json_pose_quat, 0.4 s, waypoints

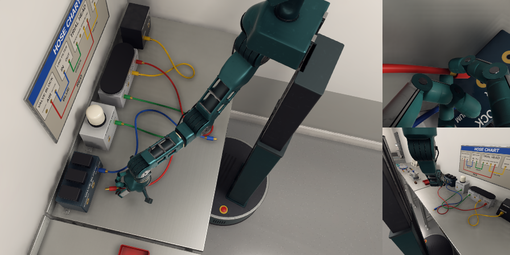R 328 499 31, 51 37 -77, 64 44 63, 19, tips 0 29 105, 11 6 150, -11 6 150. Base. Camera -40 755 1440, 16 -40 -90, -88 -47 5
{"arm": {"position": [0.328, 0.499, 0.031], "rotation": [0.149, 0.438, 0.834, 0.301], "gripper": 0.019, "thumb": [0.000, 0.029, 0.105], "index": [0.011, 0.006, 0.150], "middle": [-0.011, 0.006, 0.150]}, "base": [0.000, 0.000, 0.000]}

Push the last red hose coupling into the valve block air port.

{"arm": {"position": [0.333, 0.490, 0.069], "rotation": [0.112, 0.580, 0.723, 0.357], "gripper": 0.004, "index": [-0.006, -0.004, 0.138], "middle": [0.006, -0.003, 0.138]}}
